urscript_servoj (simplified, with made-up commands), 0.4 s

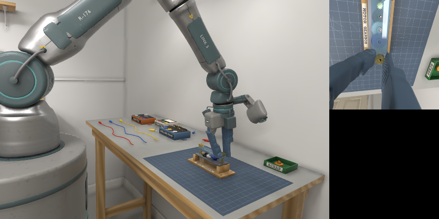R joints 14 39 104 2 27 85, 602 -135 74, 16 -2 -99, 97 -19 17, 18. Torso joints 243. Base. Camera 35 -643 344, 52 84 -17, 85 -52 4
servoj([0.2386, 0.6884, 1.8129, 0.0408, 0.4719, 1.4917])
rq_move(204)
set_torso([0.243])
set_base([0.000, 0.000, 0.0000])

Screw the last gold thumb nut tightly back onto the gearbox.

servoj([0.2085, 0.6941, 1.8056, -0.1420, 0.4900, 2.1018])
rq_move(254)
set_base([0.000, 0.000, 0.0003])
